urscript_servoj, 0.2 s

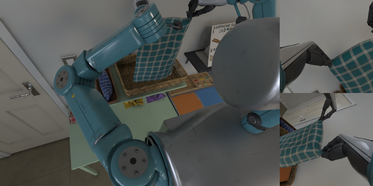R joints 83 42 -37 112 73 -83 -10, 481 -161 828, 57 0 -82, 41 87 28, 0, tips 15 43 124, 24 55 127, 4 46 124. L joints 83 23 -48 122 30 -100 67, 480 56 829, 56 -25 -79, -82 0 -58, 0, tips 15 -37 127, 17 -50 125, 4 -45 124. Torso joints 605. Base. Camera -12 260 1095, 53 -24 -81, -33 -94 6
servoj([1.4436, 0.7301, -0.6376, 1.9509, 1.2774, -1.4454, -0.1688]) # right
rq_move(255) # right
set_thumb([0.015, 0.043, 0.124]) # right
set_index([0.024, 0.055, 0.127]) # right
set_middle([0.004, 0.046, 0.124]) # right
servoj([1.4486, 0.4064, -0.8416, 2.1363, 0.5277, -1.7427, 1.1756]) # left
rq_move(255) # left
set_thumb([0.015, -0.037, 0.127]) # left
set_index([0.017, -0.050, 0.125]) # left
set_middle([0.004, -0.045, 0.124]) # left
set_torso([0.605])
set_base([0.000, 0.000, 0.0000])

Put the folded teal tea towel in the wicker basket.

servoj([1.3909, 0.7613, -0.6347, 1.9997, 1.2833, -1.4390, -0.1521]) # right
set_thumb([0.017, 0.059, 0.117]) # right
set_index([0.020, 0.038, 0.121]) # right
set_middle([0.004, 0.044, 0.123]) # right
servoj([1.4046, 0.4201, -0.8512, 2.1796, 0.5162, -1.7640, 1.1990]) # left
set_thumb([0.017, -0.063, 0.118]) # left
set_index([0.019, -0.036, 0.120]) # left
set_middle([0.005, -0.041, 0.123]) # left
set_base([0.000, 0.000, -0.0001])
